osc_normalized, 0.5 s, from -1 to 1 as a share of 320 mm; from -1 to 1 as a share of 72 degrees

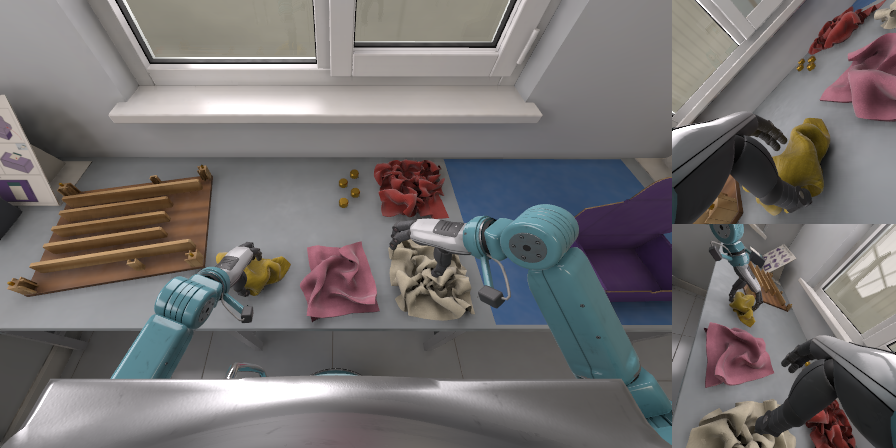R 358 -158 945, 4 6 -100, 64 76 8, 80, tips 15 -1 125, 21 94 126, 4 94 125. L 377 205 818, 13 -2 -99, -98 14 -13, 72, tips 15 -3 124, 21 -90 125, 4 -89 125. Base. Head 0 56. Camera 115 0 1426, 56 0 -83, 0 -100 0

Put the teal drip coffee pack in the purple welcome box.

[0.000, 0.000, 0.000, 0.000, 0.000, 0.000, -0.66, 0.000, 0.000, 0.000, 0.000, 0.000, 0.000, 0.000, 0.000, 0.000, 0.002, 0.000, 0.015, 0.000, 0.000, 0.000, -0.49, 0.000, -0.003, 0.002, 0.001, 0.003, 0.002, 0.000, 0.000, 0.000, 0.000, 0.000, 0.000, 0.000, 0.000]
